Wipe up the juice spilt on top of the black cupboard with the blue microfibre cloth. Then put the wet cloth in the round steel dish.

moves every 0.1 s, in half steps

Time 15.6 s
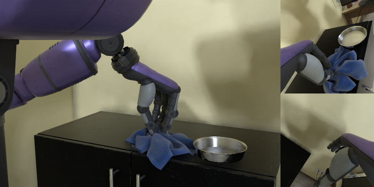C510 R624510483500600500548500588168t526481716i537682718m507683719r478684713l451681680e628504353 L515578505502600501407502463001t528441716i537413719m508416718r478412713l451408691e371550480

L478502427
L504500423
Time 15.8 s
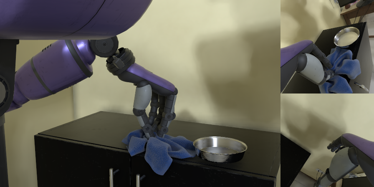C510 R624510483500600500548500588168t526481716i537682718m507683719r478684713l451681680e628504353 L514578497503600501407503463001t528441716i537413719m508416718r478412713l451408691e368553478

L533500430
L554500444
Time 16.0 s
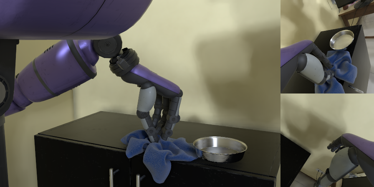C510 R624510483500600500548500588168t526481716i537682718m507683719r478684713l451681680e628504353 L518579491501600501407502463001t528441716i537413719m508416718r478412713l451408691e372554475

L569498469
L574496493
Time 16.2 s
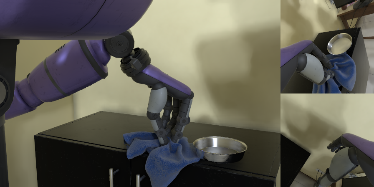C510 R624510483500600500548500588168t526481716i537682718m507683719r478684713l451681680e629504353 L525579488499600501407500463001t528441716i537413719m508416718r478412713l451408691e380554475

L567496523
L556496544
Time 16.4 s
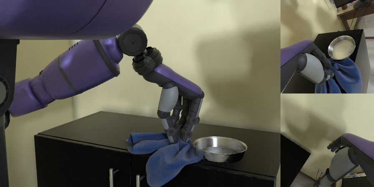C510 R624510483500600500548500588168t526481716i537682718m507683719r478684713l451681680e629504353 L532579492498600500407498463001t528441716i537413719m508416717r478412713l451408691e388551476

L532496564
L507496570
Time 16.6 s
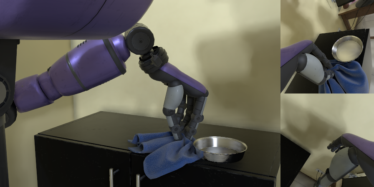C510 R624511483500600500548500588168t526481716i537682718m507683719r478684713l451681680e628504353 L535579499497600500407497464001t528441716i537413719m508416717r478412713l451408691e392548478

L474496562
L448496541
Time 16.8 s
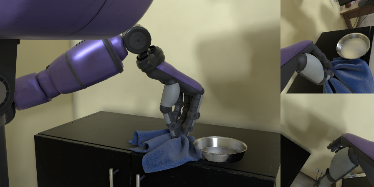C510 R624511483500600500548500588168t526481716i537682718m507683719r478684713l451681680e628504353 L532578505498600499407498464001t528441716i537413719m508416717r478412713l451408691e390547480

L437498513
R497496497 L444500489
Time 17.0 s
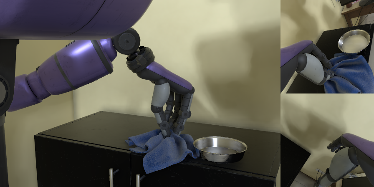C510 R624510483500600500548500588168t526481716i537682718m507683719r478684713l451681680e628504353 L526578506501600500407500463001t528441716i537413719m508416718r478412713l451408691e383548481

L464500470
L481500465
